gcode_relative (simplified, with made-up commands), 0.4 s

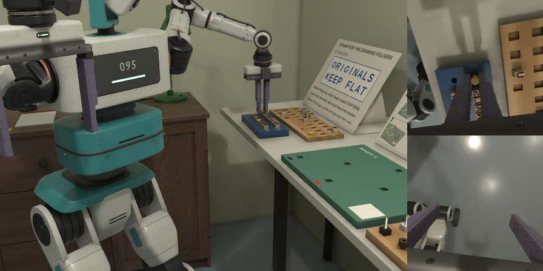R 417 -345 287, 0 0 -100, 0 -100 0, 128. L 72 642 46, 0 0 -100, 57 82 0, 14. Base. Camera 1031 -629 500, -67 67 -33, 71 70 -3

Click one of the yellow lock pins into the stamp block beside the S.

T2 G91 G1 X0.0 Y-0.2 Z-5.6 A0.0 B0.0 C0.0 S0.0
